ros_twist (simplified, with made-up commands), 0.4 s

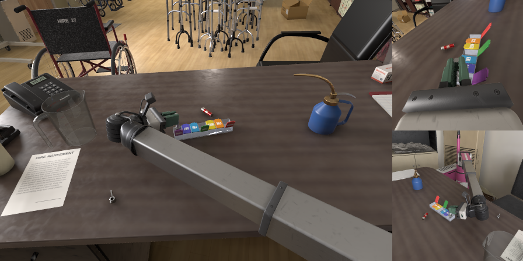R 581 -961 83, -93 -30 -22, -30 95 0, 9. Camera 620 -332 559, -13 -75 -65, -97 22 -5

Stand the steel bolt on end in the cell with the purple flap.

twist: {linear: {x: -0.001, y: 0.002, z: -0.022}, angular: {x: 0.00, y: 0.00, z: 0.00}}
gripper: {position: 0.000}
